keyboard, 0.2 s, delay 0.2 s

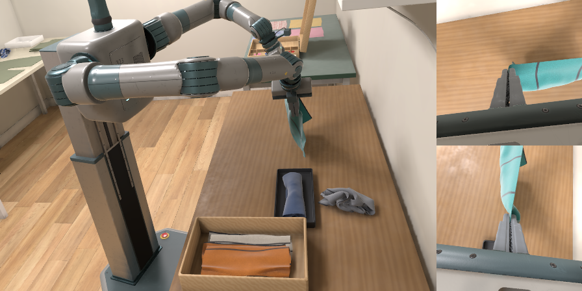R 191 667 1331, 12 86 49, 98 -4 -18, 2. L 236 666 1624, 46 88 -8, -17 0 -99, 3. Base. Camera 895, -7 50 86, 99 13 0

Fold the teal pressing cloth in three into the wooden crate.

R> a16 f18 w3 l1 x2 L> a17 f18 w3 j1 x3
